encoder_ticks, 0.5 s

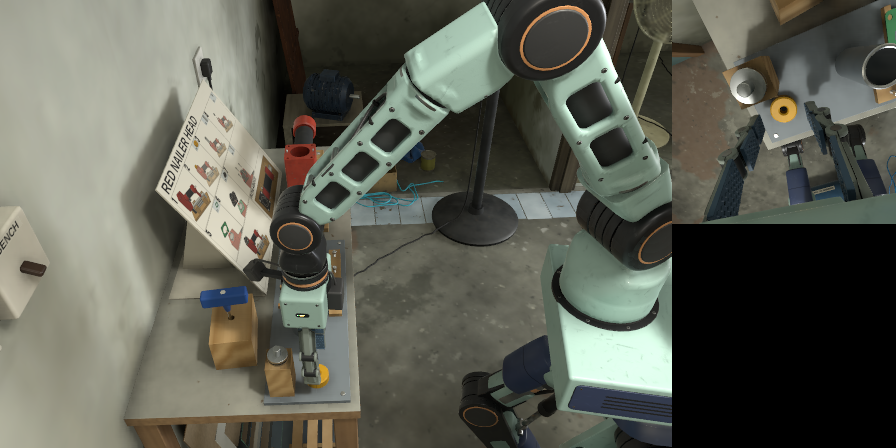R joints -30 30 -17 113 13 39 -1, 459 120 70, 0 0 -100, 10 -100 0, 56. Torso joints 328. Base. Camera 293 633 783, 17 -75 -64, -98 -19 -4
1708,2384,1852,3336,2199,2494,2035,56,328,0,0,2048

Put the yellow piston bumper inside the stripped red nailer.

1723,2427,1871,3342,2216,2444,2021,56,328,0,0,2048
